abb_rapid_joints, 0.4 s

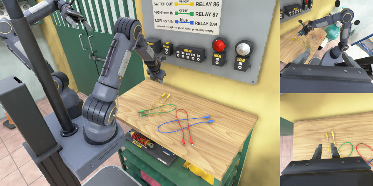R joints -23 46 -15 95 -11 18 18, 582 -75 164, 42 17 -89, 6 -98 -16, 28. L joints -40 -16 -31 91 26 95 135, 296 175 566, 3 -82 -58, -85 -32 41, 110. Torso joints 562. Base. Camera -221 -779 783, 56 63 -54, 68 -72 -13
T_ROB_R: MoveAbsJ [-22.7,46.0,-15.0,95.5,-10.6,17.5,17.9], vmax, fine, tool0;
T_ROB_R: g_MoveTo 28.3;
T_ROB_L: MoveAbsJ [-39.7,-16.4,-31.5,91.3,25.5,94.6,134.8], vmax, fine, tool0;
T_ROB_L: g_MoveTo 110.0;
Set_torso [561.9];
Set_base [0.0,0.0,0.0];

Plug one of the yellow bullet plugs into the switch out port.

T_ROB_R: MoveAbsJ [-24.4,58.0,-18.2,88.7,-16.3,10.4,14.1], vmax, fine, tool0;
Set_base [-0.2,0.1,0.0];
